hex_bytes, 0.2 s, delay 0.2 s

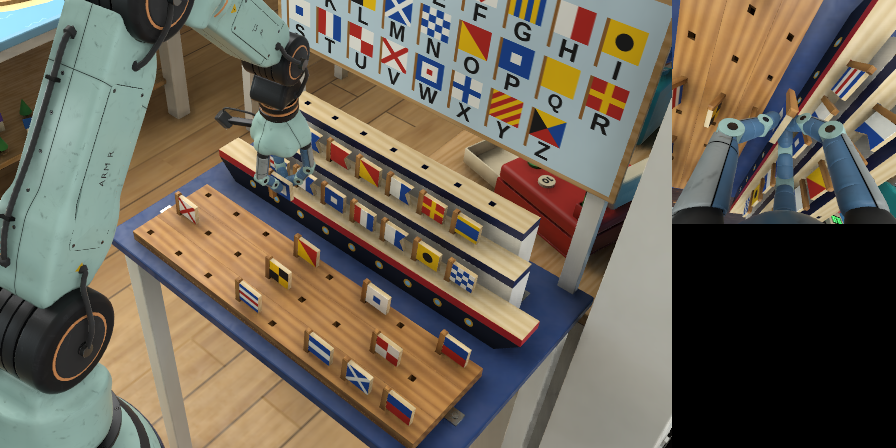R -67 838 979, 2 100 9, 67 -8 74, 3, tips 0 -13 146, 6 5 144, -6 5 143. Base. Camera 1733, 2 69 72, 100 -2 0

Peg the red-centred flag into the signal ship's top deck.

8ED9D56CC8137DE7FFFFF800800800800800800800800800800800800
